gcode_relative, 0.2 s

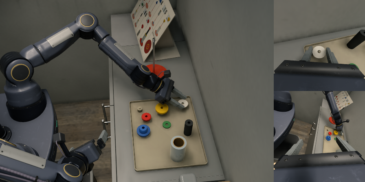R 347 -193 271, 16 81 -57, 89 13 43, 110. L 720 109 36, 77 -32 -55, -39 -92 0, 44. Base. Camera 478 -696 1074, 4 65 -76, 99 -11 -4

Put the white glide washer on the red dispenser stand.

T2 G91 G1 X-0.1 Y-0.5 Z8.8 A0.0 B0.0 C0.0 S31.2
